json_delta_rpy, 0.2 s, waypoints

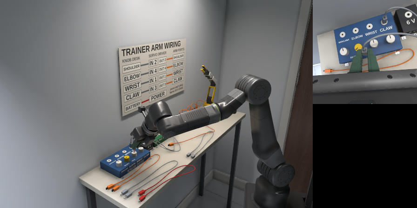R 649 222 933, 56 -17 -81, -45 -88 -12, 11. Base. Camera 247 1079 1463, 32 -89 -34, -94 -33 -1

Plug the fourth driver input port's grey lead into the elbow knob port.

{"arm": {"position": {"x": 22.5, "y": 9.7, "z": -4.6}, "rotation": {"roll": -6.5, "pitch": -3.5, "yaw": 5.5}, "grip": 0.00}, "base": {"forward": 0.0, "left": -0.1, "turn_left": 0.0}}
